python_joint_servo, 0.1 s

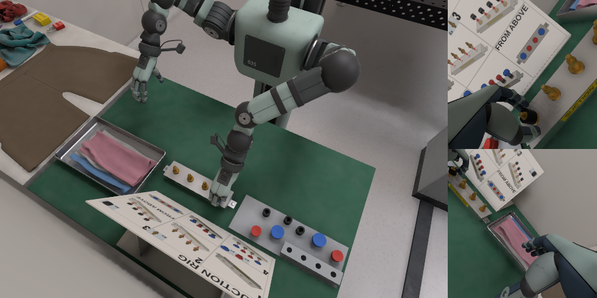R joints 156 56 56 130 72 -7 -21, 430 -247 176, -1 0 -100, 100 1 -1, 81, tips 12 -11 103, 18 88 105, 4 90 105, -11 90 102. L joints 128 11 43 97 45 4 -6, 577 97 45, -1 3 -100, -100 -2 1, 34, tips 13 -16 105, 20 -62 105, 6 -63 105, -8 -34 55. Torso joints 618. Base. Camera 832 267 802, -45 -27 -85, -51 86 -1
right.servo_j([2.726, 0.979, 0.972, 2.262, 1.263, -0.119, -0.362])
right.gripper.move(0.081)
right.move_thumb(0.012, -0.011, 0.103)
right.move_index(0.018, 0.088, 0.105)
right.move_middle(0.004, 0.090, 0.105)
right.move_ring(-0.011, 0.090, 0.102)
left.servo_j([2.235, 0.195, 0.746, 1.692, 0.783, 0.067, -0.112])
left.gripper.move(0.034)
left.move_thumb(0.013, -0.016, 0.105)
left.move_index(0.020, -0.062, 0.105)
left.move_middle(0.006, -0.063, 0.105)
left.move_ring(-0.008, -0.034, 0.055)
torso.move(0.618)
base.move(0.000, 0.000, 0.000)

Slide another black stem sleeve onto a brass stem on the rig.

right.servo_j([2.726, 0.979, 0.972, 2.263, 1.263, -0.119, -0.361])
right.move_index(0.018, 0.089, 0.104)
right.move_middle(0.004, 0.089, 0.105)
left.servo_j([2.256, 0.198, 0.751, 1.693, 0.791, 0.048, -0.114])
left.move_thumb(0.013, -0.015, 0.105)
